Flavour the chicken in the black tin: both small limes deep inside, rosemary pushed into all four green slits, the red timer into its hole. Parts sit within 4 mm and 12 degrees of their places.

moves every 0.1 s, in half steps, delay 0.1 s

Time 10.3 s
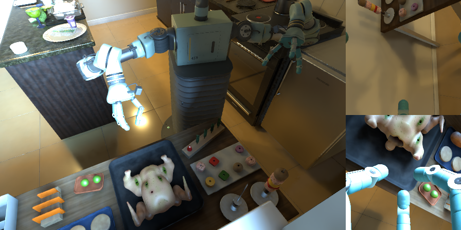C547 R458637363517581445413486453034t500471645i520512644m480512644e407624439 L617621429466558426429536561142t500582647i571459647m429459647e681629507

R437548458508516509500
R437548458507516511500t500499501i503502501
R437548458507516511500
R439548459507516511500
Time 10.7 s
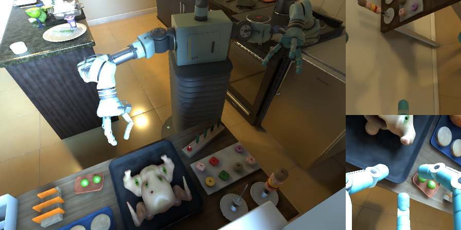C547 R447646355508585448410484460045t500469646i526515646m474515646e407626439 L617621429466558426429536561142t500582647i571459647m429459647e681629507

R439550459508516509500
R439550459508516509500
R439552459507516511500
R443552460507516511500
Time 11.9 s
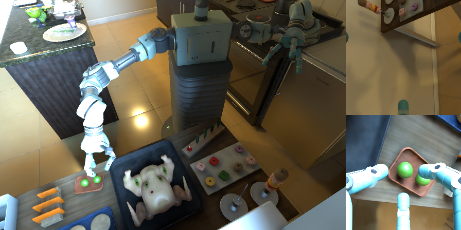C547 R426670339491589456406478474045t500469647i526515646m474515646e413632432 L617621429466558426429536561142t500582647i571459647m429459647e681629507

hold
hold
R501496502
R501494502
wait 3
R496502499505496497500t500505500i497498500m503498500
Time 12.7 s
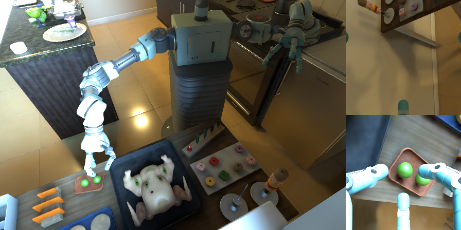C547 R427669339491589456406477474045t500469647i526515646m474515646e413632432 L617621429466558426429536561142t500582647i571459647m429459647e681629507

R491508495510490495500i496498500
R483514489517482491500i496498500m503498500
R479520487520478487500t500503499i497498499m503498499
R481522486520478487500t500507497i492495497m508495497
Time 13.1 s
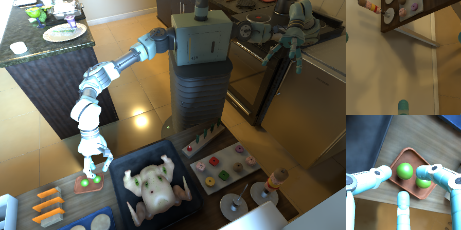C547 R425671338497592461407483466037t500474647i523514646m477513646e415632430 L617621429466558426429536561142t500582647i571459647m429459647e681629507

R485524487518480489500t500502500i498499500m501499500
R491528489512486493500t500503499i496497499m504498499
R494532492t500496502i503502502m497502502
R497526495t500497501i503502501
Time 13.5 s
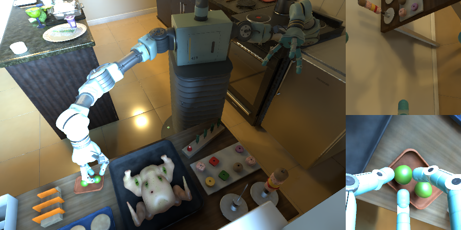C547 R423676336507596471411493455027t500478645i518511645m481511645e421630423 L617621429466558426429536561142t500582647i571459647m429459647e681629507

hold
hold
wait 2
Rt500505500i496498500m504498500
hold
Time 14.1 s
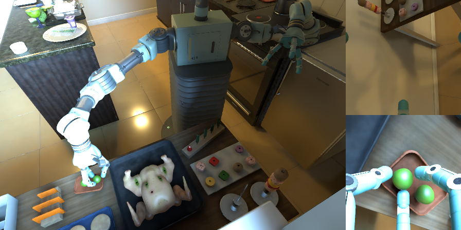C547 R423679335507596472411493455034t500475647i522513646m478512646e423631422 L617621429466558426429536561142t500582647i571459647m429459647e681629507

Rt500505500i496498500m504498500
Rt500505500i496497500m504498500
Rt500499500i496497500m500499500
Rt500502499i498499499m502498499
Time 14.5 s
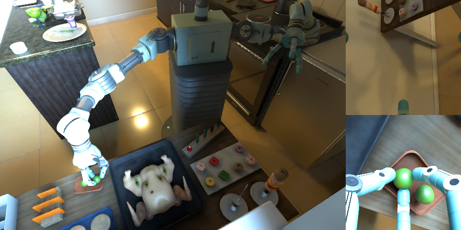C547 R423679335506596472411493455026t500480647i518511647m482511647e423631422 L617621429466558426429536561142t500582647i571459647m429459647e681629507

Rt500506498i495497497m507496497
Rt500508497i493496496m509495496
R501484502
R501462502
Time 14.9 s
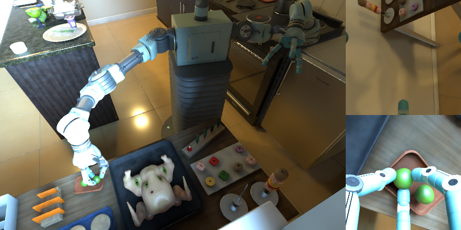C547 R423679335506596472411493455024t500481647i517510646m483510647e423631422 L617621429466558426429536561142t500582647i571459647m429459647e681629507

R507442506495502496500
R517434511489508488500e479490515
R533436516484514478500e468508530
R544442520479516473500
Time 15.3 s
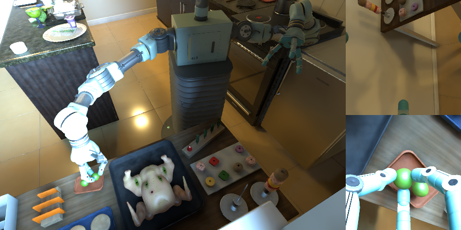C547 R424672335508595469410493456023t500481646i517510646m483510647e421628423 L617621429466558426429536561142t500582647i571459647m429459647e681629507

R554450522478518470500
R563458525476518468500
R576466531476518468500
R592474536476518468500
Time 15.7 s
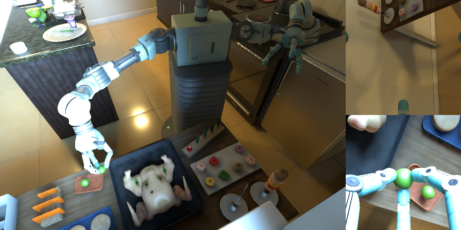C547 R433663338519588456406504466023t500481646i517510646m483510647e414632431 L617620430466558426429536561142t500582647i571459647m429459647e681628508

R594480536476518468500t500507497i492495496m509494495
R582486533476518468500i491495496m510494495e483552543
R567490526476518468500t500508497m510493495e485550542
R562494525476520468500t500508496i490495495e490552539
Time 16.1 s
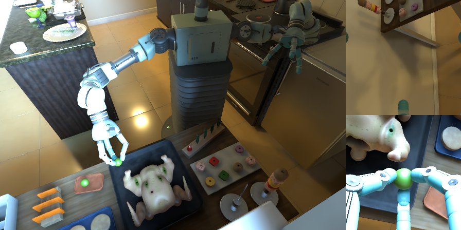C547 R448659344529576442405517475023t500481646i517510646m483510646e409640440 L617621430466558426429536561142t500582647i571459647m429459647e681628508

R562496525476520468500e493550538
R567496526474518467500
R568502523476518468500i491494496
R568516516478516470500
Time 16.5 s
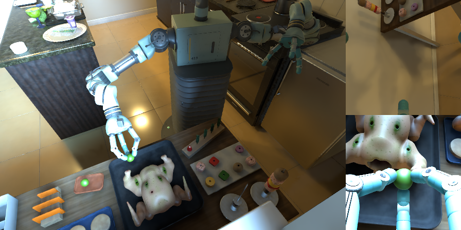C547 R459658347534561428407532483022t500481646i516510646m483510646e407648447 L617620429466558426429536561142t500582647i571459647m429459647e681628507

R555532504484512476500
R540544491
R520538487
R509524490
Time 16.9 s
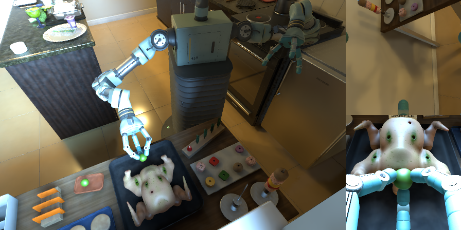C547 R469662348536547420411544486022t500481646i516510646m483510646e410659449 L617621430466558426429536561142t500582647i571459647m429459647e681628507

R501508498
hold
hold
hold
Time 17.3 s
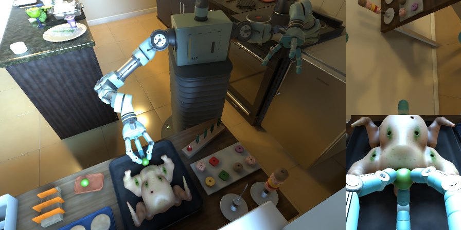C547 R470666347536547420411544486022t500481646i516510646m483510646e412662449 L617621429466558426429536561142t500582647i571459647m429459647e681628507

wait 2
R499512502
R500526500
R502534499
R503532497
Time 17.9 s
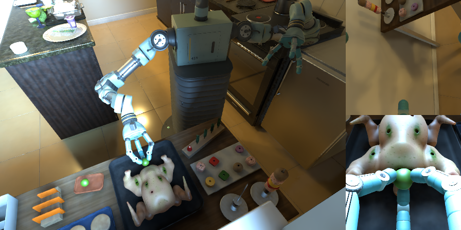C547 R470668347536547420411544486022t500481646i516510646m483510646e412662449 L617621429466558426429536561142t500582647i571459647m429459647e681628507

R504522495
R504514493
R504506493
R504500495
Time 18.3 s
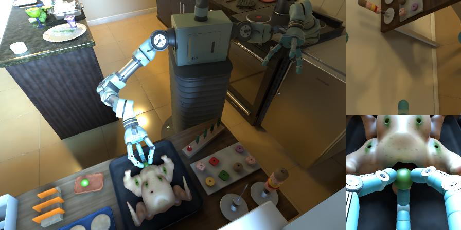C547 R471673345536547420411544486022t500481646i516510646m483510646e413665450 L617621429466558426429536561142t500582647i571459647m429459647e681628507

hold
R500498500
hold
hold
Rt500504499i495497498m506497498
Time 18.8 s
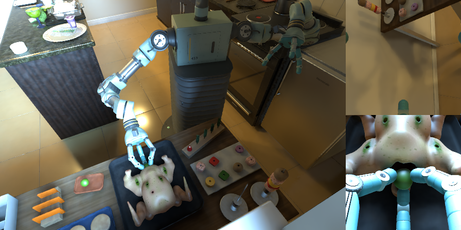C547 R471673344536547420411544486022t500481646i516510646m483510646e414666449 L617621429466558426429536561142t500582647i571459647m429459647e681628507

R499496502t500499500i499500500m501500500
Rt500498500i501501500m499501500
Rt500497500i502501500m498501500
Rt500497500i503501500m497501500
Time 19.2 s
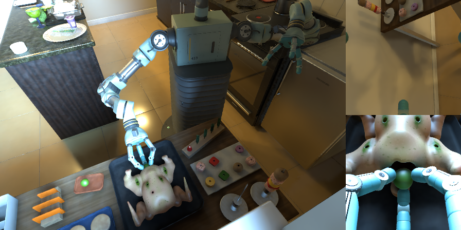C547 R471673344536547420411544486026t500480646i518511647m482511647e414666449 L617621429466558426429536561142t500582647i571459647m429459647e681628507

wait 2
Rt500498500m500500499
hold
Ri501501499
hold
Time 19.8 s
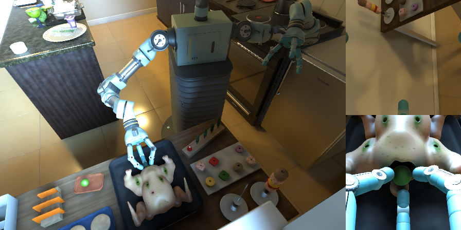C547 R471673344536547420411544486030t500477646i520511646m480511646e414666449 L617621429466558426429536561142t500582647i571459647m429459647e681628507

hold
hold
R499492504498500499500t500493501i504502501m495503501
R498486508t500489501i506503501m494504501
R496480507t500489501
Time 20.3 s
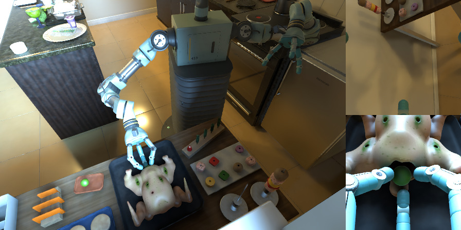C547 R471673345536547420411544486032t500476646i521512646m479512646e414666449 L617621429466558426429536561142t500582647i571459647m429459647e681628507

R498478506496500499500m497502500
R499478502t500501500
R501482496497500497500
R503484489497500497500
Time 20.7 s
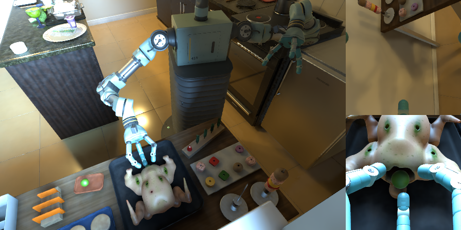C547 R471670345537546419412544485047t500466647i526515646m474515647e413665449 L617621430466558426429536561142t500582647i571459647m429459647e681628507

R507488483
R511492476
R515494471
R516496467
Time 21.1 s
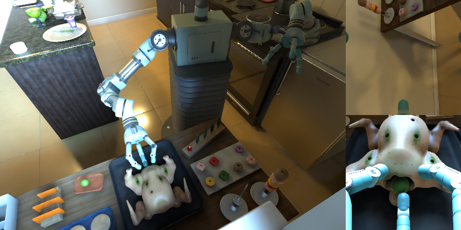C547 R472668342537544418412545484045t500469647i526515646m474515647e415665447 L617621429466558426429536561142t500582647i571459647m429459647e681628507

R517496465
R515496465
R514496469
R511496478
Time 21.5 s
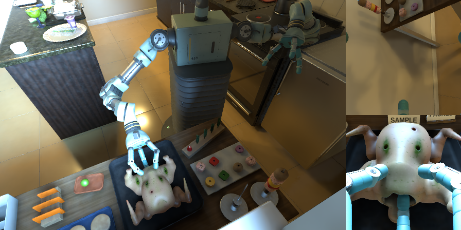C547 R475668336537544418412545484045t500469647i526515646m474515647e419665441 L617621429466558426429536561142t500582647i571459647m429459647e681628507

hold
hold
hold
hold
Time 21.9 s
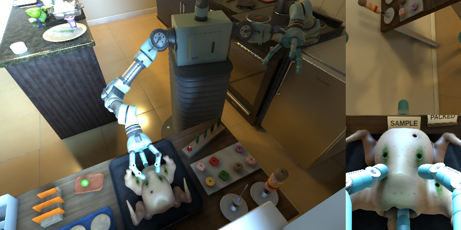C547 R476667333537544418412545484045t500469647i526515646m474515647e421665439 L617621429466558426429536561142t500582647i571459647m429459647e681628507

hold
hold
R497498503
hold
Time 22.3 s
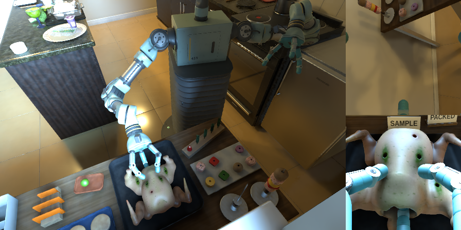C547 R476667333537544418412545484045t500469647i526515646m474515647e421665439 L617621429466558426429536561142t500582647i571459647m429459647e681628507

hold
hold
hold
hold
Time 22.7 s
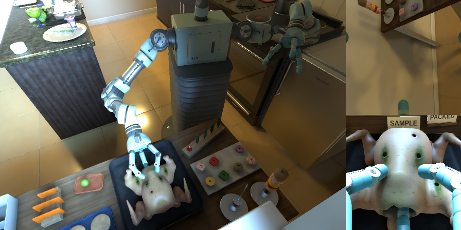C547 R476667333537544418412545484045t500469647i526515646m474515647e421665439 L617621429466558426429536561142t500582647i571459647m429459647e681628507

hold
hold
hold
hold
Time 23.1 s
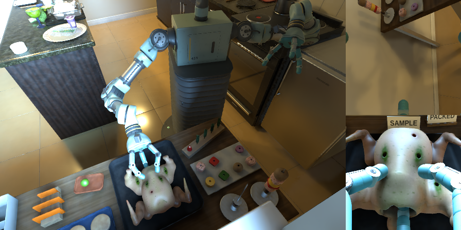C547 R476667333537544418412545484045t500469647i526515646m474515647e421665439 L617621429466558426429536561142t500582647i571459647m429459647e681628507

hold
R492498527498504499500
R486496554498508499500
R476482580500508500500
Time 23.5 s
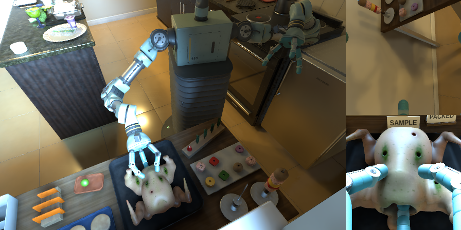C547 R475667335536544418412545485045t500469647i526515646m474515647e421666440 L617621429466558426429536561142t500582647i571459647m429459647e681628507

R467466588501506502500
R451456573505502510500
R436458548511498518500e446430528
R418470515519496529500e459420504
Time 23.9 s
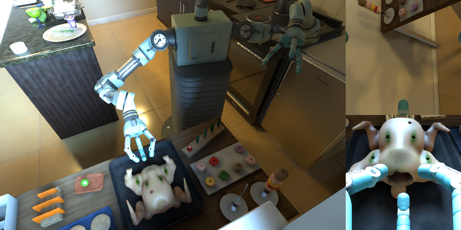C547 R469663348532546417410542489045t500469647i526515646m473515647e412662449 L617620430466558426429536561142t500582647i571459647m429459647e681628507

R410482494525494535500
R405490482526492537500
R402490479528492538500
R402492479528492540500
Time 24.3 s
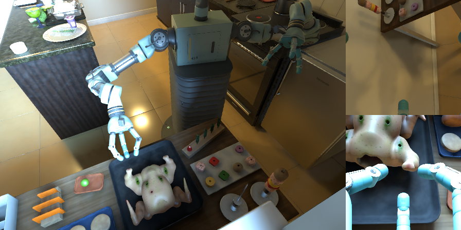C547 R453660347524562426404525490045t500469647i526515646m473515647e406648449 L617621429466558426429536561142t500582647i571459647m429459647e681628507

R402492479528492540500
R404492480526490539500
R404492478526490539500
R406494478526492539500
